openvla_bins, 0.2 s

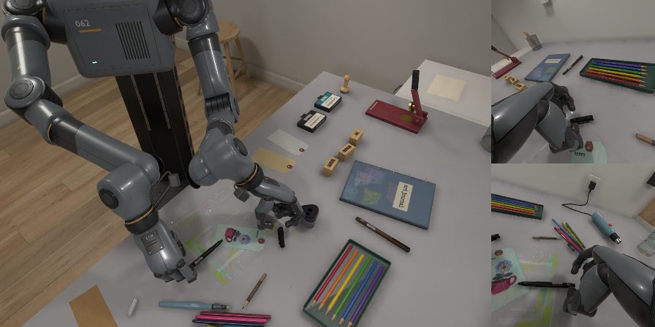R -129 216 729, 25 52 82, 36 73 -58, 13, tips 17 25 108, 26 67 109, 6 44 75, -13 41 67. L 77 146 782, 5 89 46, -96 16 -22, 13, tips 18 -25 108, 26 -66 109, 6 -44 75, -13 -40 67. Camera 696, -5 -70 -72

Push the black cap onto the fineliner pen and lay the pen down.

131 131 135 128 127 128 22 128 129 127 127 126 127 128 128 126 128 128 128 130 134 133 128 129 129 21 128 126 127 127 130 127 128 128 126 128 128 126
